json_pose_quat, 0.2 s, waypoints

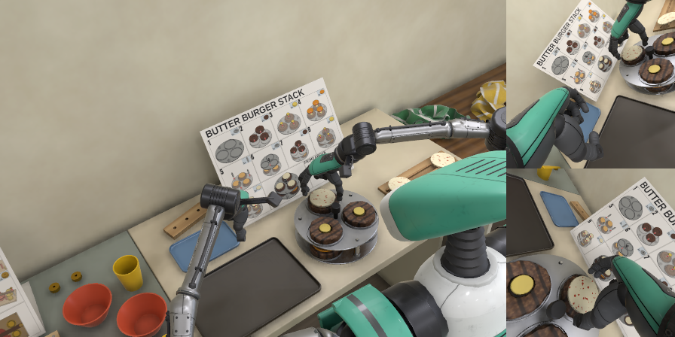R 548 -28 101, 0 -1 -100, 77 64 0, 78, tips 15 0 124, 24 93 126, 6 93 125, -10 41 62, -22 40 57. L 470 238 194, 1 0 -100, -87 50 0, 23, tips 17 -21 106, 16 -73 108, 6 -44 74, -10 -40 66, -21 -40 59. Base. Camera -290 501 1038, 71 -29 -64, -46 -88 -11
{"right": {"position": [0.548, -0.028, 0.101], "rotation": [0.001, 0.427, 0.904, -0.002], "gripper": 0.078, "thumb": [0.015, 0.000, 0.124], "index": [0.024, 0.093, 0.126], "middle": [0.006, 0.093, 0.125], "ring": [-0.010, 0.041, 0.062], "little": [-0.022, 0.040, 0.057]}, "left": {"position": [0.470, 0.238, 0.194], "rotation": [0.002, -0.499, 0.866, -0.001], "gripper": 0.023, "thumb": [0.017, -0.021, 0.106], "index": [0.016, -0.073, 0.108], "middle": [0.006, -0.044, 0.074], "ring": [-0.010, -0.040, 0.066], "little": [-0.021, -0.040, 0.059]}, "base": [0.000, 0.000, 0.000]}

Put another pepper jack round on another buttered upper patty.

{"right": {"position": [0.551, -0.042, 0.114], "rotation": [0.001, 0.433, 0.902, -0.003], "gripper": 0.080, "index": [0.024, 0.094, 0.126], "middle": [0.006, 0.094, 0.125], "ring": [-0.010, 0.041, 0.063], "little": [-0.022, 0.040, 0.058]}, "left": {"thumb": [0.017, -0.020, 0.106], "index": [0.016, -0.072, 0.107], "little": [-0.022, -0.040, 0.059]}}
